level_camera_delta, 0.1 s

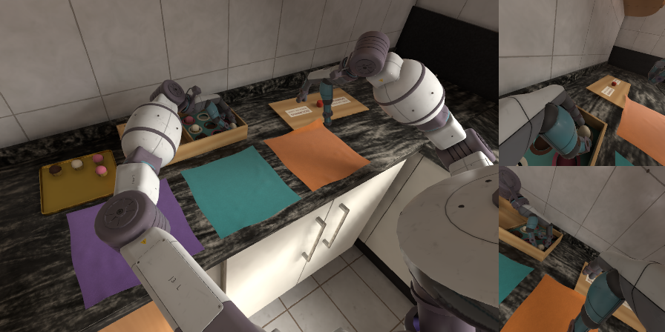R 247 491 792, 0 100 0, -47 0 88, 119, tips 21 -14 152, 30 130 154, 6 130 155. L -28 611 847, 69 71 -15, -21 0 -98, 15, tips 21 -32 154, 23 -80 155, 9 -54 90. Base. Camera 662, 5 70 72, 100 -7 0

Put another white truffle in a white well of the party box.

R500500500 L500500500500500500501t500500500i500499500m500500501
